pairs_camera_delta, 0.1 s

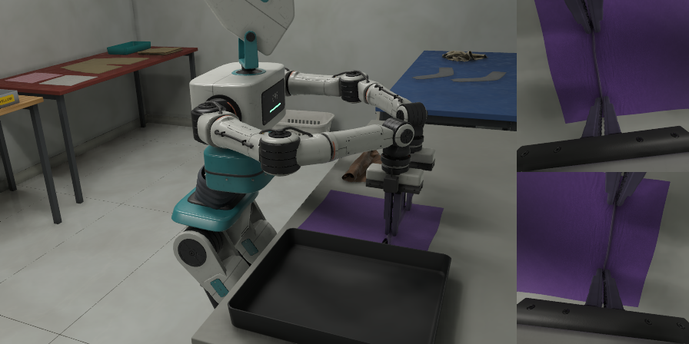R 338 146 1315, 5 92 38, 89 13 -44, 5. L 409 91 1441, 5 93 37, -89 -13 43, 6. Base. Camera 661, -4 -92 -38

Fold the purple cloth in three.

R: position x=-1 y=+4 z=+1 rotation rx=+0.0 ry=-0.2 rz=+0.4 grip=+2 | L: position x=+0 y=+2 z=+1 rotation rx=+0.2 ry=-0.1 rz=+0.1 grip=-5 | base forward=+0 left=+0 turn_left=+0.0
